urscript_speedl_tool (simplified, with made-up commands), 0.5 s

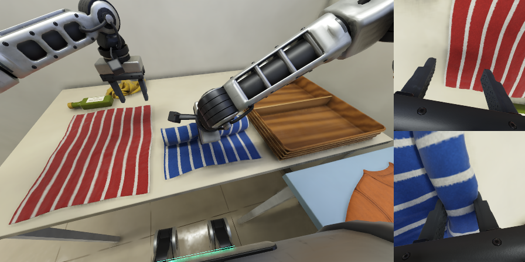R 13 337 304, -12 85 51, -20 -52 83, 36. L -212 258 379, 0 100 0, -99 0 -16, 66. Base. Head -9 49. Camera 391, 0 75 66, 100 0 0

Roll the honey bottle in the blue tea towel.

right: speedl(in_tool([0.002, -0.002, 0.012, -0.53, 0.00, 0.00]), a=5)
right: rq_move(193)
left: speedl(in_tool([0.000, 0.000, 0.000, 0.00, 0.00, 0.00]), a=5)
left: rq_move(102)
set_base([0.000, 0.000, 0.000])
set_head([0.00, 0.00])
